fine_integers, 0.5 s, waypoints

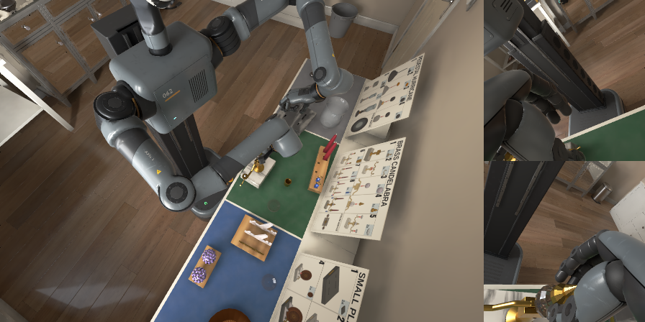R 379 100 196, 0 -1 -100, -94 33 0, 27, tips 17 25 124, 25 68 125, 6 68 125, -13 40 66. L 377 301 270, -1 1 -100, 90 43 -1, 45, tips 17 -16 124, 26 -77 125, 6 -78 125, -13 -40 67. Base. Camera 626 -284 996, -30 33 -89, 74 67 0
37869,9980,19579,18088,-25557,137,2722,1670,2462,12392,2546,6834,12474,560,6834,12469,-1307,3978,6640,37693,30139,26975,-16673,-26453,-44,4543,1670,-1571,12393,2631,-7732,12473,560,-7796,12474,-1313,-4050,6664,0,0,0

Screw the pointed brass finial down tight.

37900,10045,19564,12981,-28461,118,1846,1669,2752,12358,2475,6365,12438,560,6144,12475,-1328,3985,6593,37696,30197,26955,-16673,-26456,-35,4585,1661,-1584,12393,2586,-7755,12473,560,-7802,12470,-1323,-4059,6615,4,0,-1
